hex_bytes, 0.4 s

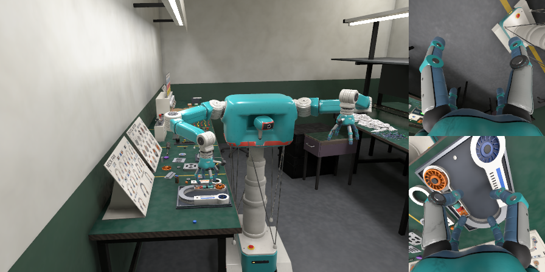R -1 617 1249, 0 100 0, -93 0 -36, 65, tips 0 -39 123, 38 0 123, 0 39 123, -38 0 123. L 701 444 1350, 0 100 0, -100 0 -2, 126, tips 0 73 123, 73 0 123, 0 -73 123, -73 0 123. Base. Camera 1516, -1 30 96, 100 2 0

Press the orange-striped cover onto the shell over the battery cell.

5007367FF8018023607EC800800800800800800800800800800800800800800800800800800000800800800800800800800800800800800800800800800
